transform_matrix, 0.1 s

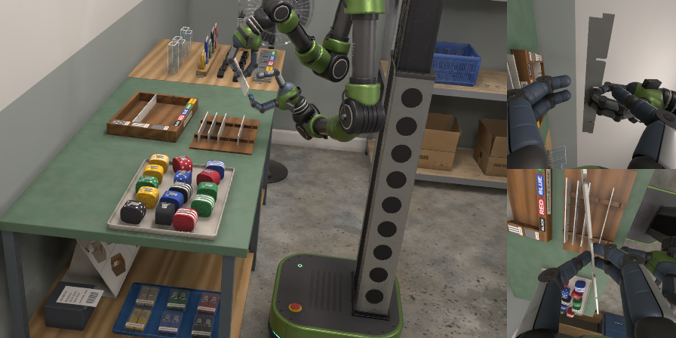R 414 52 221, 13 4 -99, -94 -31 -14, 0, tips 0 -7 144, 12 7 146, -12 7 146. L 364 88 195, 93 24 27, -26 -6 96, 55, tips 0 37 135, 12 -35 135, -12 -36 136. Base. Camera 158 1987 845, 9 -89 -44, -99 -13 7
right matrix: 0.317 -0.939 0.131 0.414 -0.948 -0.315 0.036 0.052 0.008 -0.135 -0.991 0.221; gripper: 0.000; thumb: 0.000 -0.007 0.144; index: 0.012 0.007 0.146; middle: -0.012 0.007 0.146
left matrix: -0.246 -0.264 0.933 0.364 0.969 -0.061 0.238 0.088 -0.006 0.963 0.271 0.195; gripper: 0.055; thumb: 0.000 0.037 0.135; index: 0.012 -0.035 0.135; middle: -0.012 -0.036 0.136
base: 0.000 0.000 0.000

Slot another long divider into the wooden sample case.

right matrix: 0.295 -0.948 0.116 0.441 -0.955 -0.295 0.022 0.057 0.014 -0.117 -0.993 0.207; thumb: 0.000 0.011 0.134; index: 0.012 -0.008 0.138; middle: -0.012 -0.008 0.139
left matrix: -0.251 -0.246 0.936 0.349 0.968 -0.034 0.250 0.099 -0.030 0.969 0.247 0.198; thumb: 0.000 0.037 0.134; index: 0.012 -0.036 0.136
